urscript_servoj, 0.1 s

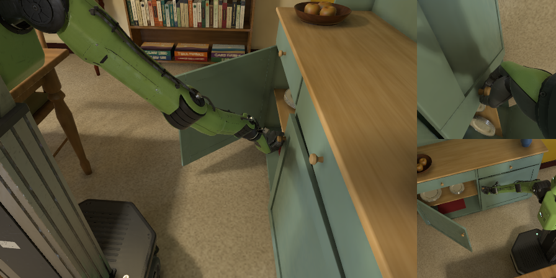R joints 0 43 41 -18 -126, 358 -721 573, 64 -76 -11, -20 -3 -98, 15, tips 16 32 124, 21 59 126, 4 63 125, -12 56 121. Torso joints 569. Camera -458 -511 1232, 76 7 -64, 9 -100 0
servoj([0.0038, 0.7492, 0.7179, -0.3182, -2.2071])
rq_move(216)
set_thumb([0.016, 0.032, 0.124])
set_index([0.021, 0.059, 0.126])
set_middle([0.004, 0.063, 0.125])
set_ring([-0.012, 0.056, 0.121])
set_torso([0.569])

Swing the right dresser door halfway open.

servoj([-0.1554, 0.7661, 0.9417, -0.3726, -2.1523])
rq_move(255)
set_thumb([0.017, 0.047, 0.119])
set_index([0.020, 0.048, 0.122])
set_middle([0.005, 0.058, 0.123])
set_ring([-0.012, 0.055, 0.121])
